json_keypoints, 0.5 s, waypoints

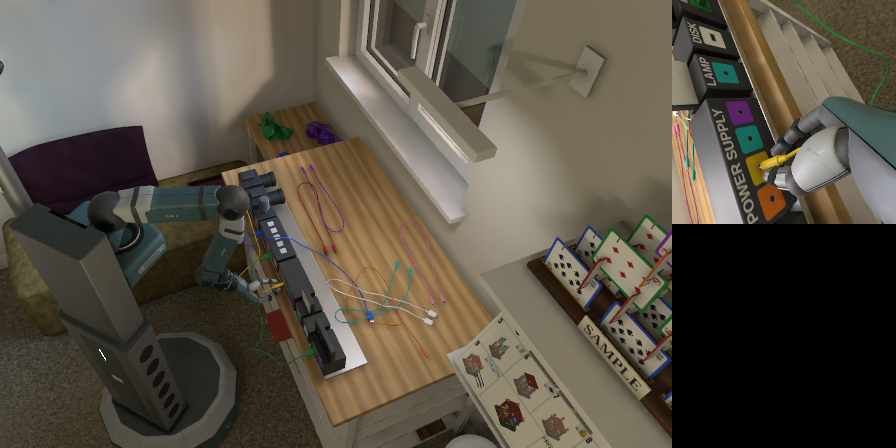R 294 -374 833, 80 -60 -3, -34 -41 -84, 14, tips 15 33 124, 21 61 126, 4 61 126. Base. Camera -577 -974 2351, 61 27 -75, 44 -90 4
{"arm": {"points": [198.1, -302.1, 836.9, 300.1, -366.7, 847.2, 288.4, -380.8, 818.6], "thumb": [15.0, 32.5, 124.5], "index": [20.8, 61.5, 126.0], "middle": [3.7, 61.3, 125.5]}, "base": [0.0, 0.0, 0.000]}

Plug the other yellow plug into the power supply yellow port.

{"arm": {"points": [199.3, -301.8, 835.8, 300.0, -367.9, 841.9, 291.7, -378.0, 821.6], "thumb": [15.0, 37.7, 124.5], "index": [21.0, 56.4, 125.5], "middle": [3.7, 55.2, 125.6]}, "base": [0.0, 0.0, -0.001]}
